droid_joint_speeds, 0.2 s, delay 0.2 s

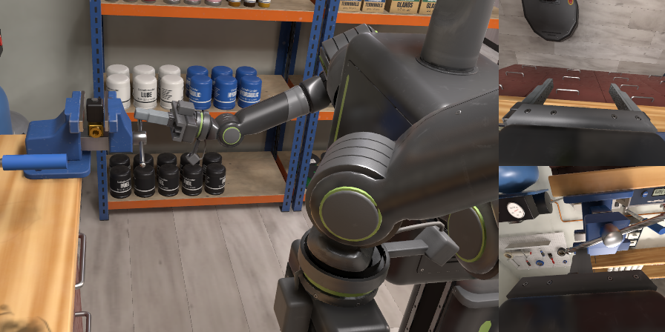R joints -31 57 105 60 35 -7, 422 -509 960, 98 1 22, -1 100 -1, 0. L joints -1 145 138 -47 52 -147, 310 321 1107, 0 0 -100, 0 100 0, 110. Torso joints 698. Camera 482 629 1531, -23 -82 -52, -97 21 10

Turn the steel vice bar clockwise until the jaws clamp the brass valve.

[0.19, -0.65, -0.23, -0.87, -0.04, 0.27, 1.00, 0.01, -0.04, 0.00, -0.03, 0.03, 0.02, 0.00, -0.001]
